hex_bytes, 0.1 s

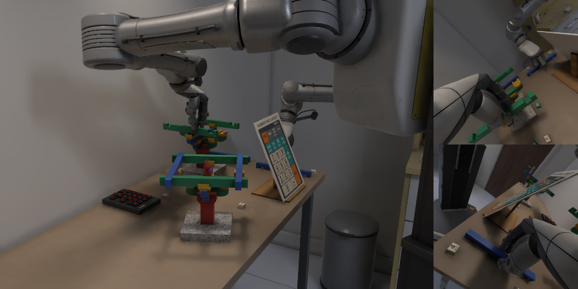R 225 482 1341, 0 100 0, -49 0 -87, 18, tips 16 34 134, 25 67 136, 7 69 135, -11 43 71. L -63 323 1260, -2 100 1, -49 0 -87, 9, tips 16 -37 134, 26 -63 136, 7 -63 136, -11 -47 60. Base. Camera 1288, 0 29 96, 100 0 0

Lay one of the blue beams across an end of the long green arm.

800800800800800800E7880280D8008007EE8018007EA800800800800800800800800800800FFF800800800800800800800800800800800800800800800
